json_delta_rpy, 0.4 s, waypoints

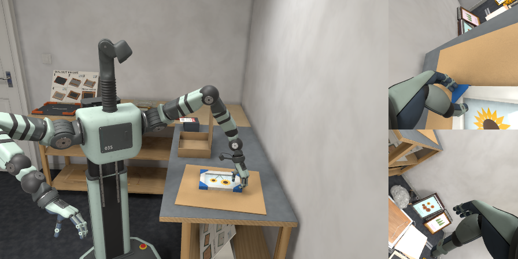R 480 -265 158, 35 -5 -94, 59 78 18, 81, tips 13 -10 103, 18 89 104, 3 90 105, -11 90 102. L 358 528 44, -25 -4 -97, -95 -17 26, 37, tips 13 -13 105, 20 -62 105, 5 -63 105, -9 -34 55. Base. Camera 1278 -325 831, -78 49 -38, 51 86 5

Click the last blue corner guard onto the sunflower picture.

{"right": {"position": {"x": 1.4, "y": 2.3, "z": 0.2}, "rotation": {"roll": -0.2, "pitch": 0.1, "yaw": 0.0}}, "left": {"position": {"x": -5.4, "y": -1.1, "z": 8.4}, "rotation": {"roll": -0.2, "pitch": 0.9, "yaw": 0.9}, "grip": 0.62, "thumb": {"thumb_x": -0.8, "thumb_y": 0.4, "thumb_z": 0.0}, "index": {"index_x": 1.0, "index_y": -12.8, "index_z": 1.8}, "middle": {"middle_x": 1.1, "middle_y": -10.5, "middle_z": 1.7}, "ring": {"ring_x": 0.0, "ring_y": 0.0, "ring_z": 0.1}}, "base": {"forward": 0.0, "left": -0.1, "turn_left": 0.0}}
